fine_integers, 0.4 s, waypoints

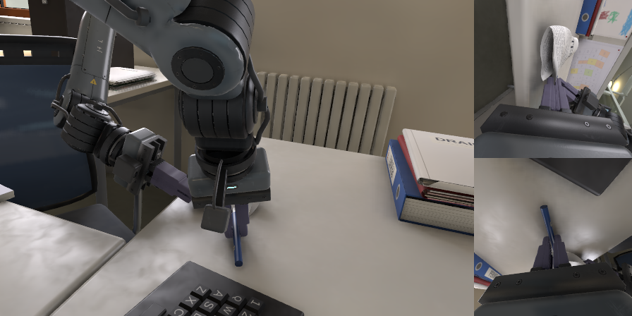R 538 -124 21, 7 40 -91, -96 -22 -17, 10. L 449 -59 28, 92 -18 -34, 33 -6 94, 2. Base. Camera 599 -557 291, -14 92 -36, 98 18 7
53832,-12412,2071,-21873,16804,2761,955,44933,-5898,2775,15654,12947,9087,181,0,0,0

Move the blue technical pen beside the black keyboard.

53834,-12419,2368,-21872,16807,2761,601,44918,-5893,2801,15652,12945,9088,435,-9,-8,-6
